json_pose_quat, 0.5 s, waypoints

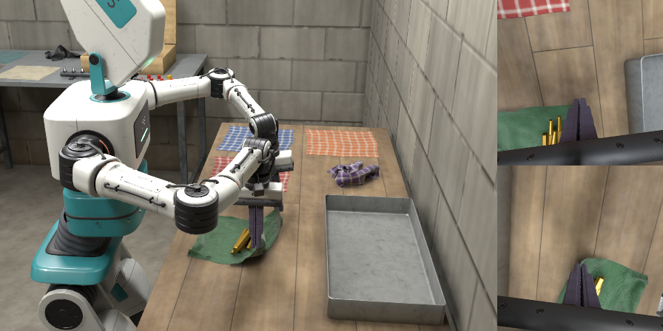R 441 -119 65, 0 0 -100, -100 9 0, 2. L 508 103 52, 19 -1 -98, 98 -9 19, 2. Base. Camera 432 -1441 876, -1 91 -41, 100 1 0
{"right": {"position": [0.441, -0.119, 0.065], "rotation": [0.001, 0.673, -0.740, 0.000], "gripper": 0.002}, "left": {"position": [0.508, 0.103, 0.052], "rotation": [0.069, 0.735, 0.671, 0.065], "gripper": 0.002}, "base": [0.000, 0.000, 0.000]}

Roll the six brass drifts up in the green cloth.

{"right": {"position": [0.479, -0.125, 0.063], "rotation": [0.000, 0.673, -0.740, 0.001], "gripper": 0.000}, "left": {"position": [0.530, 0.103, 0.052], "rotation": [0.033, 0.738, 0.673, 0.034], "gripper": 0.000}}
